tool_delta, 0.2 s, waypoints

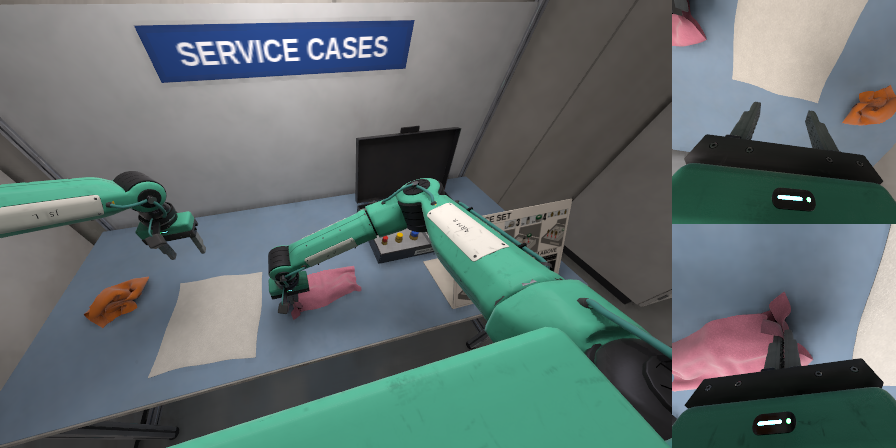R -135 698 331, 1 100 1, -97 1 -24, 3. L -410 499 376, 0 100 1, -96 0 -28, 65. Base. Head -14 46. Camera 722, 0 72 69, 100 0 0

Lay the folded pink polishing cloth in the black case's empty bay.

R500501501499500500514 B500500500
